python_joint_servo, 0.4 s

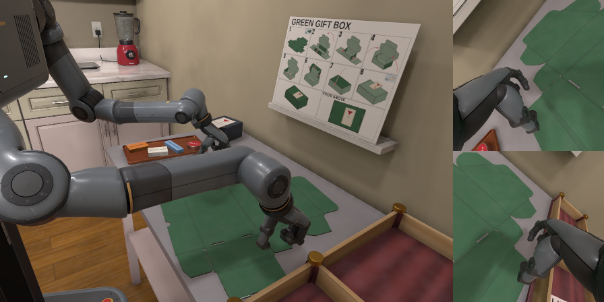R joints 33 29 -28 69 39 -59 2, 668 -236 62, -14 -4 -99, 93 34 -15, 29, tips 17 14 112, 27 76 108, 6 44 75, -13 40 66. L joints 13 13 -21 92 3 -74 30, 574 182 57, -16 -1 -99, -98 -8 16, 29, tips 17 -14 112, 27 -76 108, 6 -43 75, -13 -40 66. Torso joints 760. Base. Camera 455 -684 529, 17 88 -45, 99 -16 4
right.servo_j([0.572, 0.499, -0.496, 1.208, 0.683, -1.038, 0.042])
right.gripper.move(0.029)
right.move_thumb(0.017, 0.014, 0.112)
right.move_index(0.027, 0.076, 0.108)
right.move_middle(0.006, 0.044, 0.075)
right.move_ring(-0.013, 0.040, 0.066)
left.servo_j([0.219, 0.222, -0.364, 1.599, 0.049, -1.291, 0.525])
left.gripper.move(0.029)
left.move_thumb(0.017, -0.014, 0.112)
left.move_index(0.027, -0.076, 0.108)
left.move_middle(0.006, -0.043, 0.075)
left.move_ring(-0.013, -0.040, 0.066)
torso.move(0.760)
base.move(0.000, 0.000, 0.000)

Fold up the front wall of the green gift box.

right.servo_j([0.571, 0.488, -0.502, 1.177, 0.682, -1.011, 0.031])
right.gripper.move(0.027)
right.move_thumb(0.017, 0.017, 0.109)
right.move_index(0.027, 0.074, 0.109)
right.move_ring(-0.013, 0.040, 0.067)
left.servo_j([0.217, 0.219, -0.369, 1.570, 0.043, -1.260, 0.529])
left.gripper.move(0.027)
left.move_thumb(0.017, -0.016, 0.108)
left.move_index(0.027, -0.074, 0.109)
left.move_middle(0.006, -0.044, 0.075)
left.move_ring(-0.013, -0.040, 0.067)
